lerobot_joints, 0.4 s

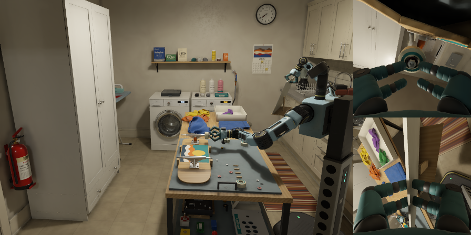R joints 118 67 -70 80 -85 111 -1, 483 -418 410, 42 13 -90, -86 -27 -44, 0, tips 19 -7 107, 19 5 107, -19 6 108, -19 -7 108. L joints 29 58 -47 98 -32 -75 24, 595 479 124, 71 70 0, -68 69 -26, 19, tips 19 18 109, 19 -17 109, -19 -17 109, -19 17 109. Torso joints 690. Base. Camera -633 1809 738, 74 -62 -26, -65 -76 -1
{"right_j1.pos": 117.7, "right_j2.pos": 67.2, "right_j3.pos": -70.0, "right_j4.pos": 79.9, "right_j5.pos": -85.3, "right_j6.pos": 110.6, "right_j7.pos": -0.5, "right_grip.pos": 0, "right_thumb_x.pos": 18.6, "right_thumb_y.pos": -7.4, "right_thumb_z.pos": 107.2, "right_index_x.pos": 18.6, "right_index_y.pos": 5.5, "right_index_z.pos": 107.5, "right_middle_x.pos": -18.6, "right_middle_y.pos": 5.7, "right_middle_z.pos": 107.5, "right_ring_x.pos": -18.6, "right_ring_y.pos": -7.0, "right_ring_z.pos": 108.0, "left_j1.pos": 28.9, "left_j2.pos": 57.7, "left_j3.pos": -47.3, "left_j4.pos": 98.0, "left_j5.pos": -32.1, "left_j6.pos": -75.4, "left_j7.pos": 24.2, "left_grip.pos": 17, "left_thumb_x.pos": 18.6, "left_thumb_y.pos": 17.8, "left_thumb_z.pos": 109.0, "left_index_x.pos": 18.6, "left_index_y.pos": -17.2, "left_index_z.pos": 109.2, "left_middle_x.pos": -18.6, "left_middle_y.pos": -17.3, "left_middle_z.pos": 109.0, "left_ring_x.pos": -18.6, "left_ring_y.pos": 17.2, "left_ring_z.pos": 108.9, "t1.pos": 690.1, "forward.pos": 0.0, "left.pos": 0.0, "turn_left.pos": 0.0}

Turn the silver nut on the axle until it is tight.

{"right_j1.pos": 117.8, "right_j2.pos": 67.2, "right_j3.pos": -69.9, "right_j4.pos": 79.9, "right_j5.pos": -85.3, "right_j6.pos": 110.6, "right_j7.pos": -0.5, "right_grip.pos": 0, "right_thumb_x.pos": 18.6, "right_thumb_y.pos": 1.6, "right_thumb_z.pos": 99.1, "right_index_x.pos": 18.6, "right_index_y.pos": -7.5, "right_index_z.pos": 97.1, "right_middle_x.pos": -18.6, "right_middle_y.pos": -8.3, "right_middle_z.pos": 96.6, "right_ring_x.pos": -18.6, "right_ring_y.pos": 9.1, "right_ring_z.pos": 90.0, "left_j1.pos": 17.6, "left_j2.pos": 53.1, "left_j3.pos": -33.9, "left_j4.pos": 97.7, "left_j5.pos": -38.7, "left_j6.pos": -70.8, "left_j7.pos": 83.6, "left_grip.pos": 17, "left_thumb_x.pos": 18.6, "left_thumb_y.pos": 18.1, "left_thumb_z.pos": 109.1, "left_index_x.pos": 18.6, "left_index_y.pos": -17.0, "left_index_z.pos": 109.0, "left_middle_x.pos": -18.6, "left_middle_y.pos": -17.6, "left_middle_z.pos": 109.1, "left_ring_x.pos": -18.6, "left_ring_y.pos": 17.4, "left_ring_z.pos": 109.1, "t1.pos": 689.9, "forward.pos": 0.0, "left.pos": 0.0, "turn_left.pos": 0.0}
